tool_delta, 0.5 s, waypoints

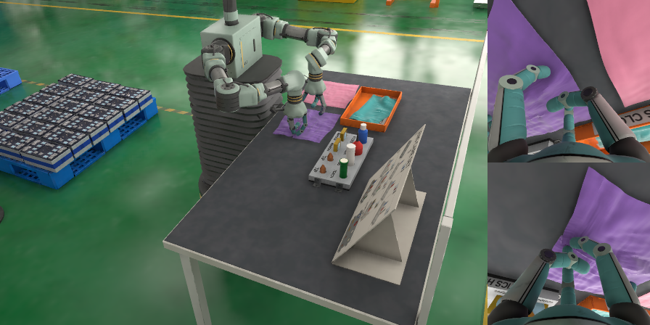R 133 973 1555, 0 100 0, 52 0 86, 12, tips 0 24 112, 9 5 147, -8 2 146. L 239 975 1747, -1 100 1, 49 0 87, 55, tips 0 -26 111, 36 -20 147, -35 -20 146. Base. Camera 990, -5 58 81, 100 9 0

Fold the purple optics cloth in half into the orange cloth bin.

R500508500500500500488t500500502i495498497m502501499 L500500502500500500501t500500499i500499500m499499500 B500500500
